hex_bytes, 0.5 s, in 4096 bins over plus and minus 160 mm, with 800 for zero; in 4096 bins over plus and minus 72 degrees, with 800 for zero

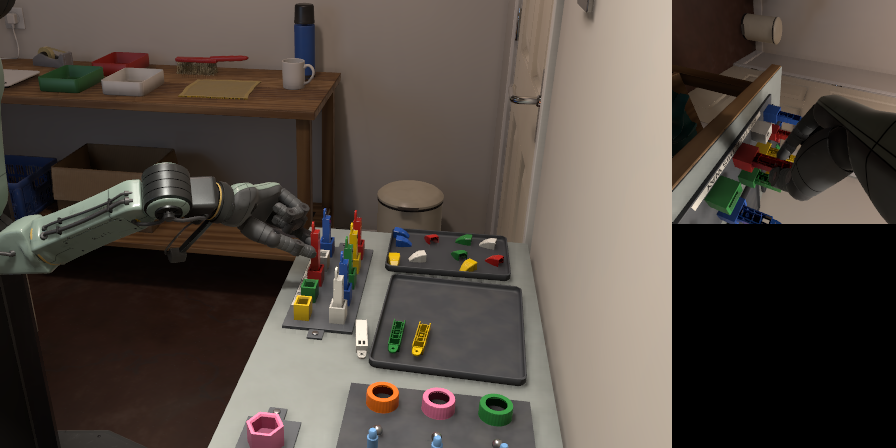R -42 541 1075, 85 50 -14, 16 0 99, 5, tips 20 39 148, 21 71 150, 8 54 76, -13 52 67. Base. Camera 617, 0 42 91, 100 -1 0

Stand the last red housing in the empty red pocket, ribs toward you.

8E67EA88E7E7802827FFF800800800800800800800800800800800800800800800
